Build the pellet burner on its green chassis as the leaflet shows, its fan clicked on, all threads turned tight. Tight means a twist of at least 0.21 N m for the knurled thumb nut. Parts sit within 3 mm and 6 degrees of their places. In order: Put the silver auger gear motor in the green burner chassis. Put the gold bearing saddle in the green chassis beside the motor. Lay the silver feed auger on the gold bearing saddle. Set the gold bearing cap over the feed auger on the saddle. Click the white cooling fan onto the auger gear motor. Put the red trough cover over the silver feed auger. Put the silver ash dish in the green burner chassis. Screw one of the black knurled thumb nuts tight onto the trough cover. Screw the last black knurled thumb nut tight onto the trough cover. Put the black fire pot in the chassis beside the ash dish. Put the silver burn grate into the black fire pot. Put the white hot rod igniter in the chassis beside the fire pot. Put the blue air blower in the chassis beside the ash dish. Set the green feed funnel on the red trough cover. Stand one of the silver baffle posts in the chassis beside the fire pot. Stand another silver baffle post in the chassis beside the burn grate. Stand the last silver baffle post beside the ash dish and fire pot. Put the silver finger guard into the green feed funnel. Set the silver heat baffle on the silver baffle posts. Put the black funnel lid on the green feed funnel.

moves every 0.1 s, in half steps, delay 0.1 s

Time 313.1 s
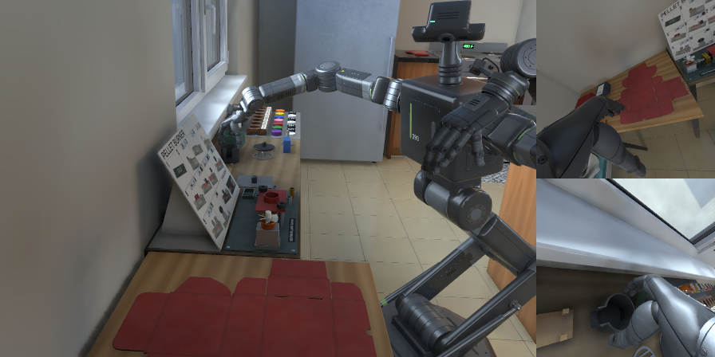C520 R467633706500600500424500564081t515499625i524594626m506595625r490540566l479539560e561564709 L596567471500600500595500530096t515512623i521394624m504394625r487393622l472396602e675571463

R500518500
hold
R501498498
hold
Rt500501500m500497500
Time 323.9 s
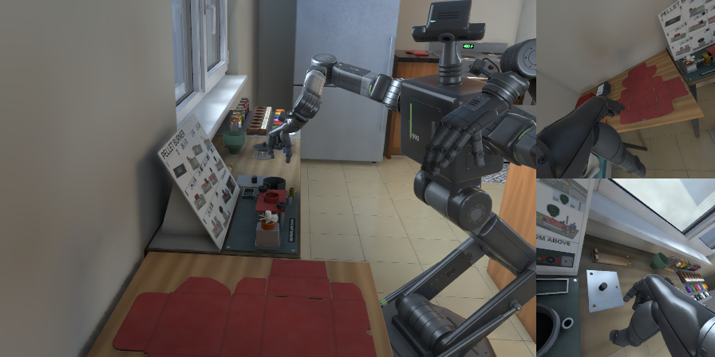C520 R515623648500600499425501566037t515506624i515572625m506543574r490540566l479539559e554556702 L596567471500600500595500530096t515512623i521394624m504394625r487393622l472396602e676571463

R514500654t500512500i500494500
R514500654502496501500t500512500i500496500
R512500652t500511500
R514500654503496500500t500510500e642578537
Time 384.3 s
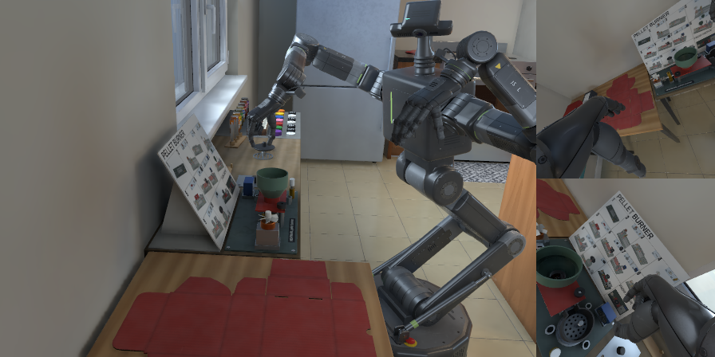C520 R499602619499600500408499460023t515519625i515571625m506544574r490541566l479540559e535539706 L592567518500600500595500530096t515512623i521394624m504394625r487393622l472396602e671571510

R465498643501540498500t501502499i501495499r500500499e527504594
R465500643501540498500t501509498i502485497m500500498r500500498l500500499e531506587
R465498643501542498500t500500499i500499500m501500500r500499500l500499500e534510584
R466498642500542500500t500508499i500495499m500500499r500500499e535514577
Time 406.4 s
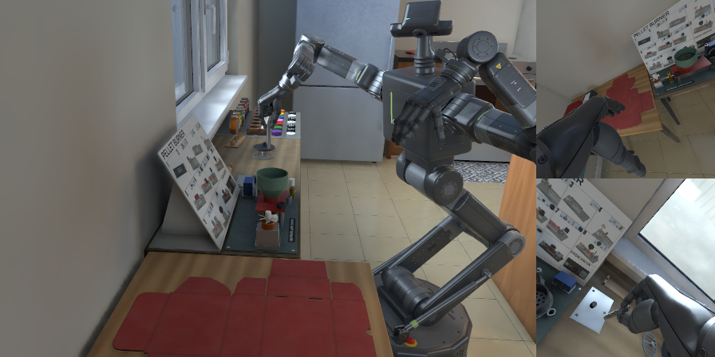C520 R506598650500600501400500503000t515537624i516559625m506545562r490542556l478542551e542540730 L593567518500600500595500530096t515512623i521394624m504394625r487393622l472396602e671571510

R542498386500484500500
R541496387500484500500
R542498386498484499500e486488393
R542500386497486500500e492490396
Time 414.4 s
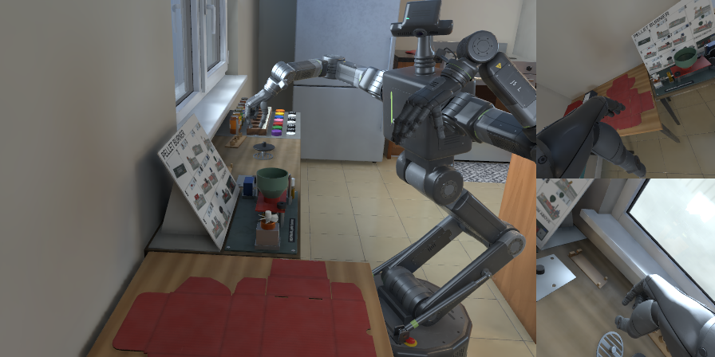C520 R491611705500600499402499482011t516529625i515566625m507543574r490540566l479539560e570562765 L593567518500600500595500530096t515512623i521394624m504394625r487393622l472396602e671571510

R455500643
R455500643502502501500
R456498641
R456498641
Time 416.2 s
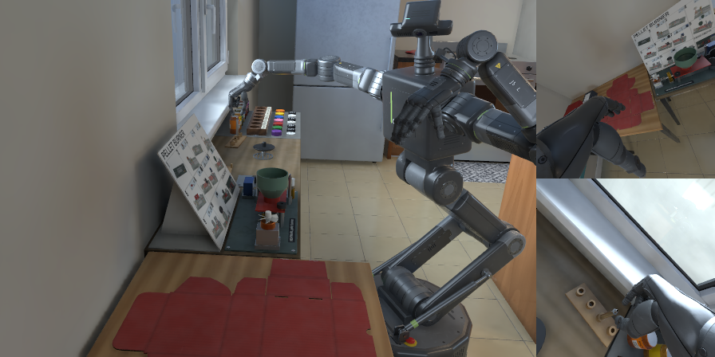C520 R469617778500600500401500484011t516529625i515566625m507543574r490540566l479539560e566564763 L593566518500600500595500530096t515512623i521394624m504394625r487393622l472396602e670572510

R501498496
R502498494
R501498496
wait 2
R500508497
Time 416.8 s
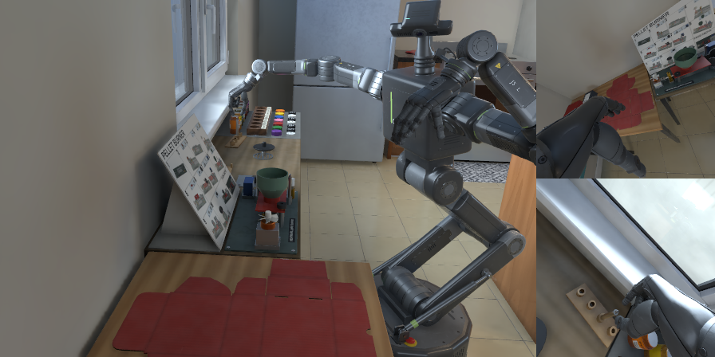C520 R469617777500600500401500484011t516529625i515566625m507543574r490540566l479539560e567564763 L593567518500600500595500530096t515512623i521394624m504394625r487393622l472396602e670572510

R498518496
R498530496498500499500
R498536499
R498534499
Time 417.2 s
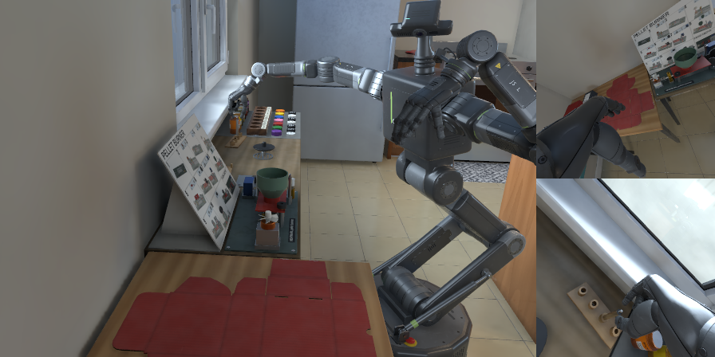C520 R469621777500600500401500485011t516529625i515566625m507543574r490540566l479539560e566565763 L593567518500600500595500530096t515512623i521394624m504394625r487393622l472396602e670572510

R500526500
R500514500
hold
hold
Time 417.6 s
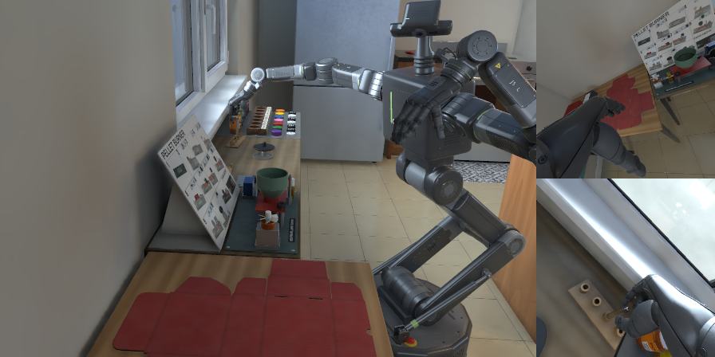C520 R468626777500600500401500484011t516529625i515566625m507543574r490540566l479539560e565566762 L593566518500600500595500530096t515512623i521394624m504394625r487393622l472396602e670572510

hold
R501498498t499505500i500495500
hold
Rt499505500i500494500
Rt500505500i501494500
Rt500505500i501494500
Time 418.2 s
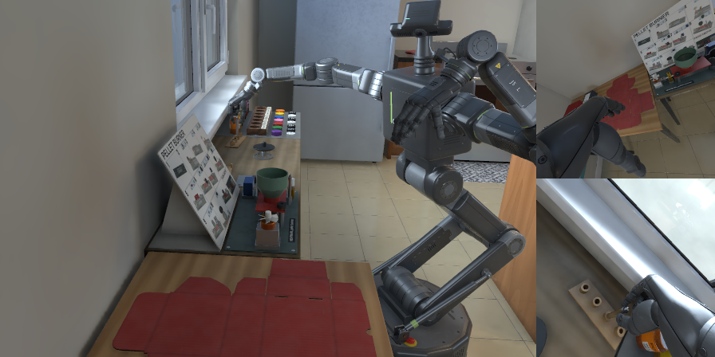C520 R468626777500600500401500485003t515534625i516560626m507543574r490540566l479539560e565566762 L593566518500600500595500530096t515512623i521394624m504394625r487393622l472396602e670572510

Rt500502499i500498499
R500500500t501506498i501494498m500500499r500500499l500500499
Rt501510496i501490496m500500497r500500497l501500497
Rt501512496i502488496
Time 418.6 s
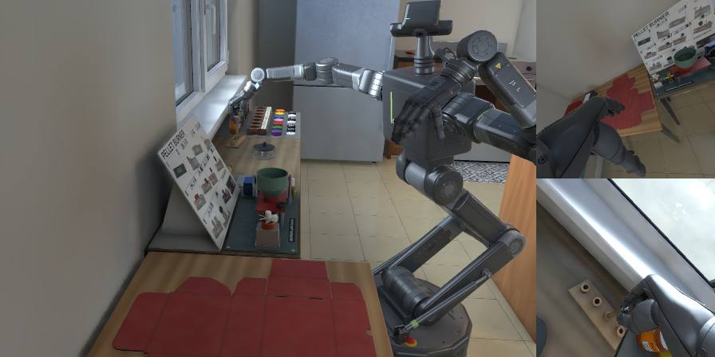C520 R468626777500600500401500485001t515535625i516558626m507543574r490540566l479539559e565566762 L593567518500600500595500530096t515512623i521394624m504394625r487393622l472396602e670572510

Rm500500497r500500497l501501497
Rm500500497r500500497
Rm500500497r500500497l500500498
R501496498m500500497r500500497l500500498
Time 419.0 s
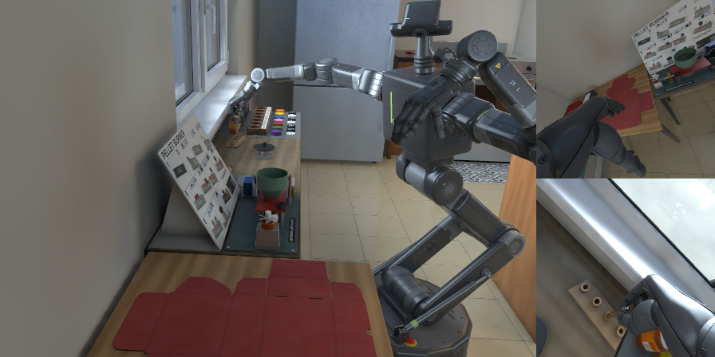C520 R468626777500600500401500485000t515536624i516557625m507544569r490540561l479540555e565566762 L593567518500600500595500530096t515512623i521394624m504394625r487393622l472396602e670572510

R501492498
R501474498m500500497r500501497l500501498
R501454493
R509436471500498500500m500500497l500501498
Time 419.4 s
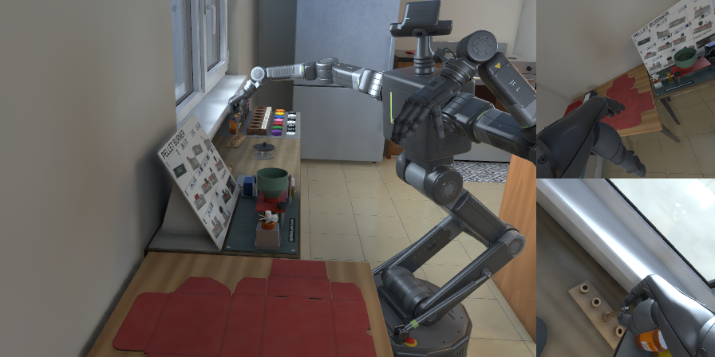C520 R468623777500600499401500485000t515535624i516557625m507544566r490541558l479540553e566565763 L592566518500600500595500530096t515512623i521394624m504394625r487393622l472396602e670572510

R517432443500496500500t502512496m500500497r499501499
R526448414502492501500
R528470396500492500500m500501498r500501499l500501499
R532490385500490500500
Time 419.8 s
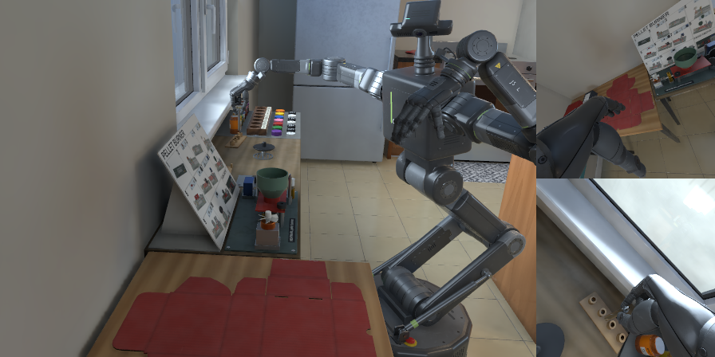C520 R473613762500600500402500481000t515536624i516558626m507544563r490542557l478541551e573565767 L593566518500600500595500530096t515512623i521394624m504394625r487393622l472396602e670572510

R532496385500490500500
R533498384500488500500
R533498387498488499500
R532498385498486499500e496494499
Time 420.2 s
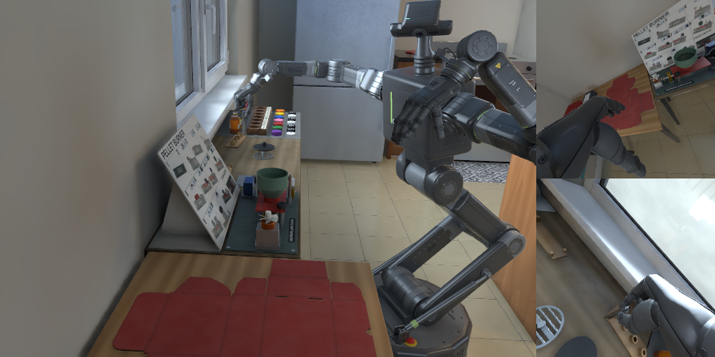C520 R479612740500600500404500473000t515536624i516558626m507545562r490542556l478542551e576567769 L593567518500600500595500530096t515512623i521394624m504394625r487393622l472396602e670572510

R533498384498486499500e490490497
R533498384498486499500e482486493
R533500387500486500500e477486491
R531498387500484500500e472484487
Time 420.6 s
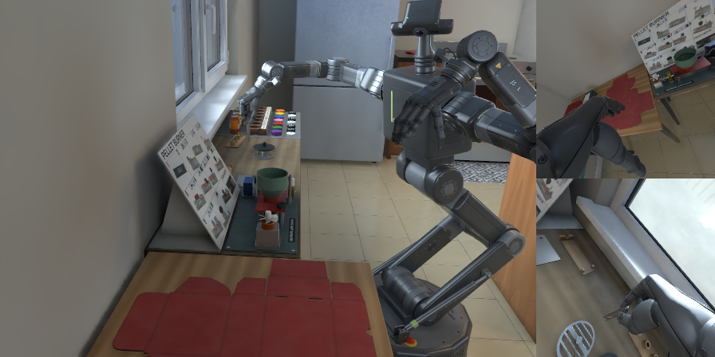C520 R485612717500600500407500464000t515536624i516558626m507545562r490542556l478542551e574564767 L593567518500600500595500530096t515512623i521394624m504394625r487393622l472396602e671571510

R531500387500484500500e467482480
R532498385498484499500e463476476 Le498500499
R533498387498486499500e459474471
R532498388500486500500e453472465
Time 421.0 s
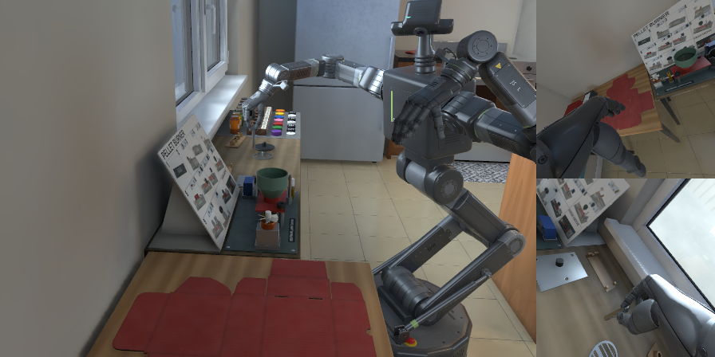C520 R491613694500600500411500455000t515536624i516558626m507545562r490542556l478542551e567560763 L593567518500600500595500530096t515512623i521394624m504394625r487393622l472396602e671571510

R532498388500486500500e450472460
R532498388500486500500e446468452
R533498387498486499500e443470444
R533498387498486499500e443472438
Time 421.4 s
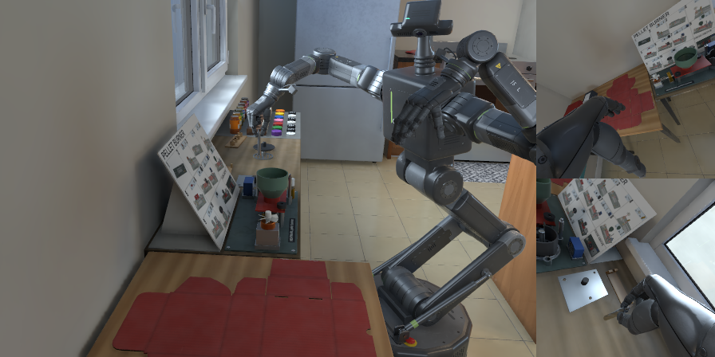C520 R498613672500600501416501446000t515536624i516558626m507545562r490542556l478542551e556554754 L593567518500600500595500530096t515512623i521394624m504394625r487393622l472396602e670572510

R532498388500486500500e445470435
R532498388499486502500e446474428
R532498388499488502500e447476418
R532498388500490500500e449478412
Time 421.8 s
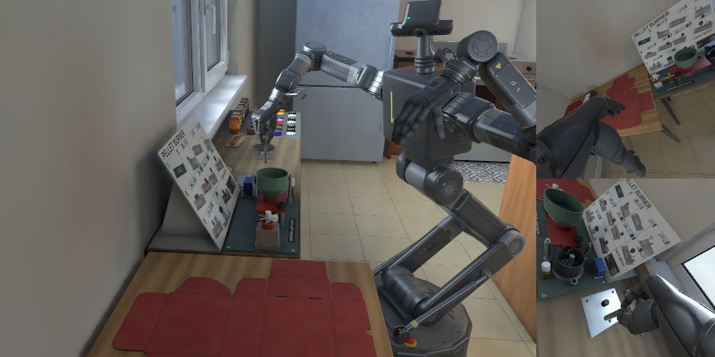C520 R504613650500600500421500439000t515536624i516558626m507545562r490542556l478542551e545549739 L593567518500600500595500530096t515512623i521394624m504394625r487393622l472396602e671572510

R532498388500490500500e453480407
R532502391498490499500e458486404
R529508404497492500500
R521520432
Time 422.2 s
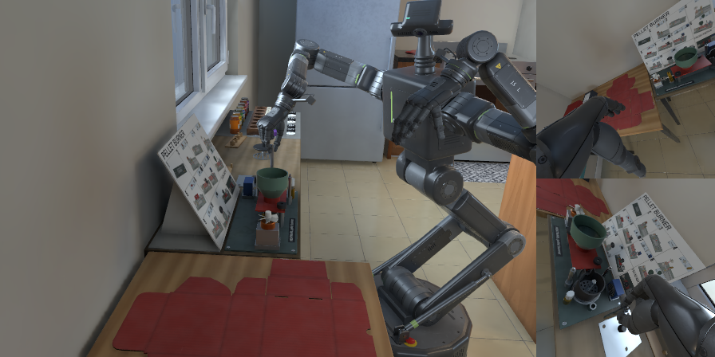C520 R509613630501600501424501434000t515536624i516558626m507545562r490542556l478542551e538546725 L593567518500600500595500530096t515512623i521394624m504394625r487393622l472396602e671571510

R512526461499498502500
R505520485
R503508497
hold
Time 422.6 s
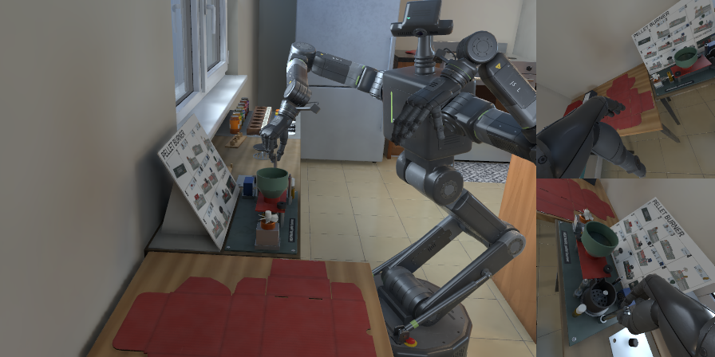C520 R511618622500600500425500433000t515536624i516558626m507545562r490542556l478542551e534548715 L592567518500600500595500530096t515512623i521394624m504394625r487393622l472396602e671571510

hold
hold
hold
hold
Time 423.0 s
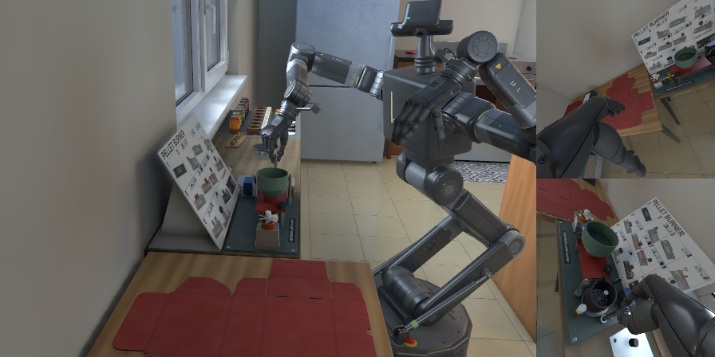C520 R512618622500600500425500433000t515536624i516558626m507545562r490542556l478542551e534548715 L593567518500600500595500530096t515512623i521394624m504394625r487393622l472396602e671571510

R500498506
hold
R500498506
hold
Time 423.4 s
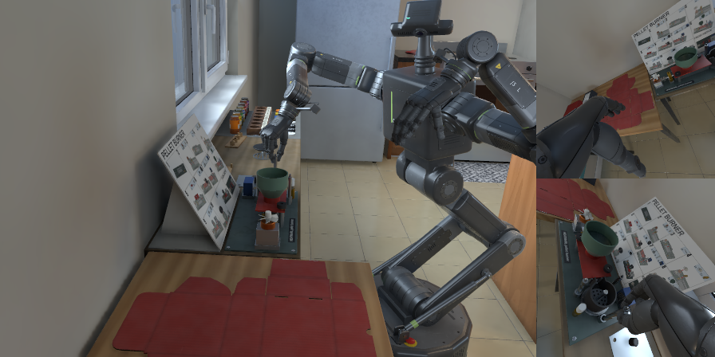C520 R512618623500600500425500433000t515536624i516558626m507545562r490542556l478542551e534548716 L592567518500600500595500530096t515512623i521394624m504394625r487393622l472396602e671571510

hold
hold
R502502501
R500508500497498500500
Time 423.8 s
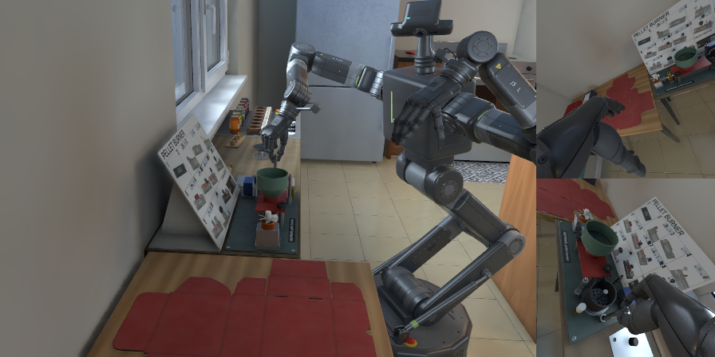C520 R512618623500600500425500433000t515536624i516558626m507545562r490542556l478542551e534548716 L592567518500600500595500530096t515512623i521394624m504394625r487393622l472396602e671571510

R500512500
R500512503t502511497i502488496r499501500
R502508501499500502500
R502508501
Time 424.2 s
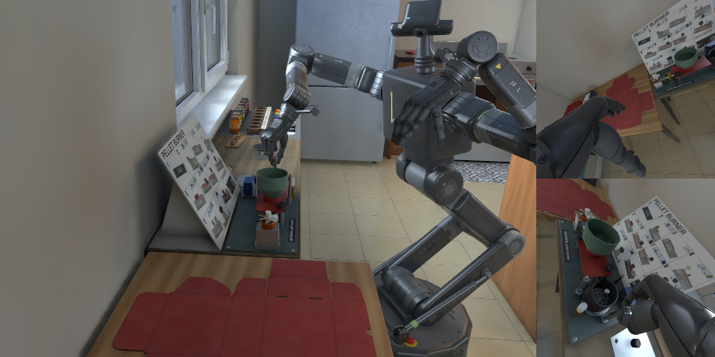C520 R511620623500600499426499433001t515536624i516557626m507545562r490543556l478542551e534550716 L592567518500600500595500530096t515512623i521394624m504394625r487393622l472396602e671571510

R502506501
R500506503
hold
hold
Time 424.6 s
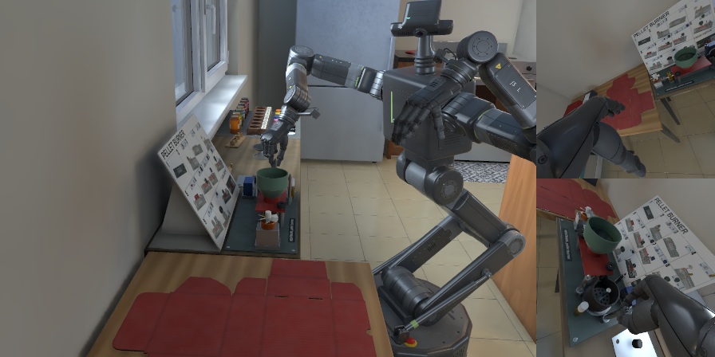C520 R511622623499600499426499433001t515536624i516557626m507545562r489543556l478542551e533551716 L592567518500600500595500530096t515512623i521394624m504394625r487393622l472396602e671571510

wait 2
R502500501
R502502501
R503506503500502500500
R503508503
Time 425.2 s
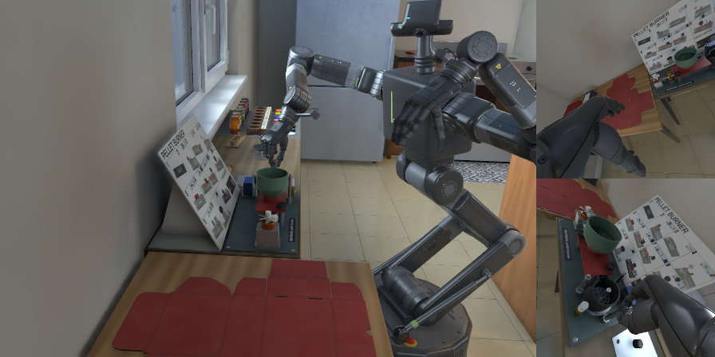C520 R511622622499600499426499433001t515536624i516557626m507545562r489543556l478542551e533551716 L592567518500600500595500530096t515512623i521394624m504394625r487393622l472396602e671571510

R502508501
R500508503e498502499
R500508503e498502496 Le504498498
R502508501e498504496
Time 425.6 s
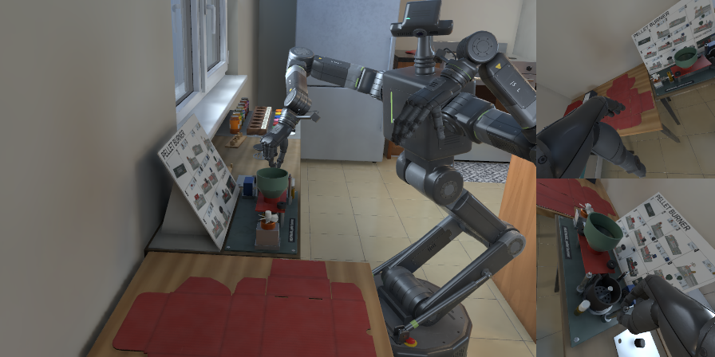C520 R512625623499600499425499433001t515536624i516557626m507545562r489543556l478542551e533552716 L592567518500600500595500530096t515512623i521394624m504394625r487393622l472396602e670572510

R502506501e498504499
R500508503e498504499
R500508503e498506499
R499506502e498506499
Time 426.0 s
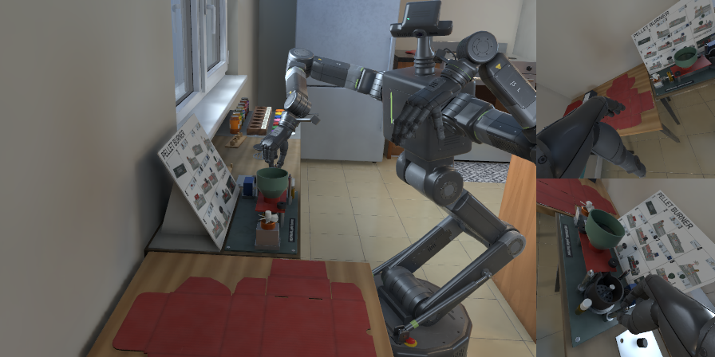C520 R512627623499600499425499433001t515536624i516557626m507545562r489543556l478542551e533553715 L593567518500600500595500530096t515512623i521394624m504394625r487393622l472396602e671571510

Re498504499
hold
hold
hold
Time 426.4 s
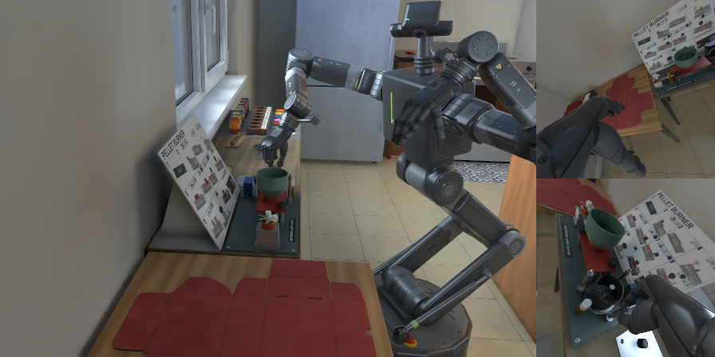C520 R512627622499600499425498433001t515536624i516557626m507545562r489543556l478542551e533554715 L593567518500600500595500530096t515512623i521394624m504394625r487393622l472396602e671571510

Rt501508498i501491497
Rt500503499i500497499
R502500504t500499500i500501500
R502496504t500499500i500501500
R500480503t500498500i500502500
R500458503t500498500i500502500
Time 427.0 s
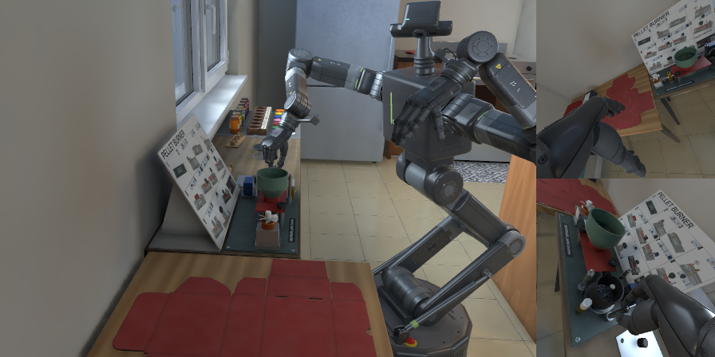C520 R512626623499600499425499433004t515533625i516559626m507545562r489543556l478542551e533553715 L592567518500600500595500530096t515512623i521394624m504394625r487393622l472396602e671571510

R501426508499498502500t500495500i499506500m500500502r500499501l500499501e515456516
R499408523r500500503
R494420563500496500500m500500505r500498506l501498505
R489454606501494498500m499499508r500499503l501499503
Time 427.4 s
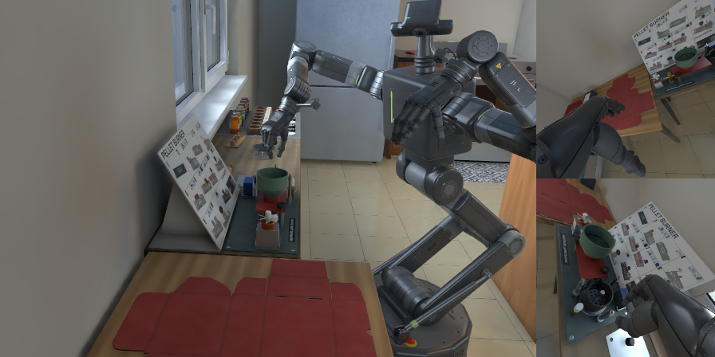C520 R511613625498600498426498433011t515529625i515564626m507545564r490542558l478541552e535547719 L593567518500600500595500530096t515512623i521394624m504394625r487393622l472396602e671571510

R482478635501492498500r501497504l501499506e560512624
R482490642501490498500m500501504r501498503e570524625
R484498642500490500500m500500502r500499503e577534616
R484498642500490500500m500500502l500500502
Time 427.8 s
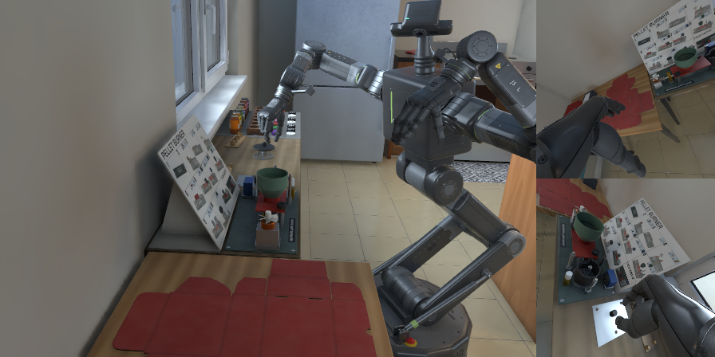C520 R508608651499600499430499429011t515528625i515565626m506544572r491539564l479539558e546548741 L592567518500600500595500530096t515512623i521394624m504394625r487393622l472396602e671571510

R483500643501488498500r500501501
R482500642501488498500m500500502r500501501
R482504642501488498500r500501501
R481508639503488500500r500500501
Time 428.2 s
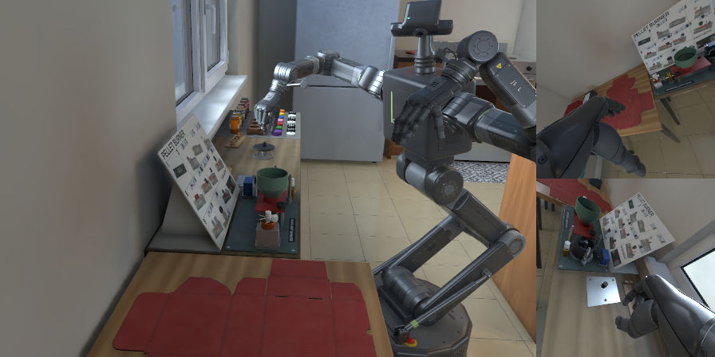C520 R505609682500600498436499423011t515528625i515565626m506544574r490540565l478539560e567560763 L593567518500600500595500530096t515512623i521394624m504394625r487393622l472396602e671571510

R483518638503488500500
R482530635503488500500
R483554628503490500500
R485574610502490501500
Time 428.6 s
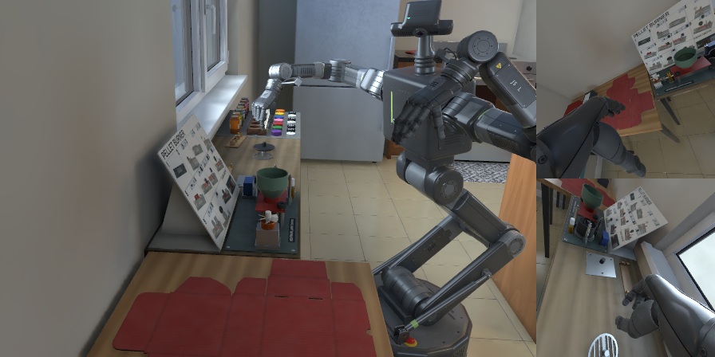C520 R502613706500600499441499419011t515528625i515565626m506544574r490540566l479539560e577566769 L593567518500600500595500530096t515512623i521394624m504394625r487393622l472396602e671571510

R489594587503492500500
R492600559502494501500
R496590533503496500500
R498570514502496501500
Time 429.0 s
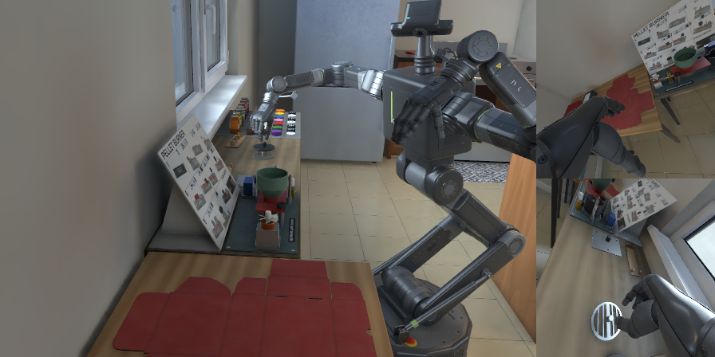C520 R500633722500600500445500416011t515528625i515565626m506544574r490540566l479539560e581570771 L593567518500600500595500530096t515512623i521394624m504394625r487393622l472396602e671571510

R499540504
R500516500500500500500
hold
hold
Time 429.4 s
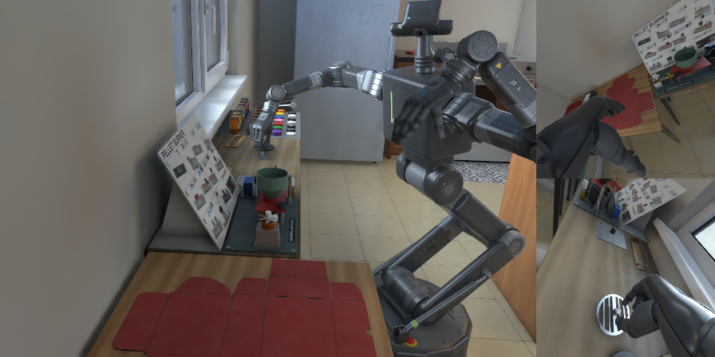C520 R500639723500600500446500416011t515528625i515565626m506544574r490540566l479539560e580570770 L593567518500600500595500530096t515512623i521394624m504394625r487393622l472396602e671571510

R500498500
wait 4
R498498496
hold
hold
hold
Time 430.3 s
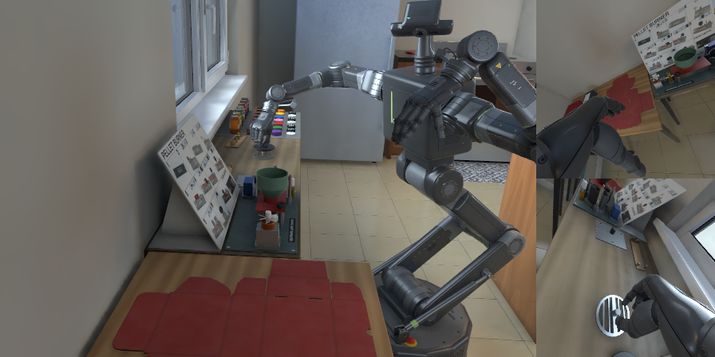C520 R500639722500600500446500416011t515528625i515565626m506544574r490540566l479539560e580570770 L593567518500600500595500530096t515512623i521394624m504394625r487393622l472396602e671571510

R498510499
R497520497
R497528497
R498526499
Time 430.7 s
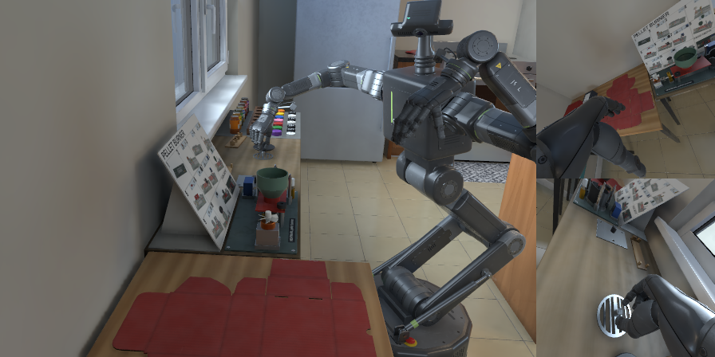C520 R499641722500600500446500416011t515528625i515565626m506544574r490540566l479539560e579570770 L593567518500600500595500530096t515512623i521394624m504394625r487393622l472396602e671571510

R500518500
hold
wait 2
Rt500506500i501493500
R500500500500498500500
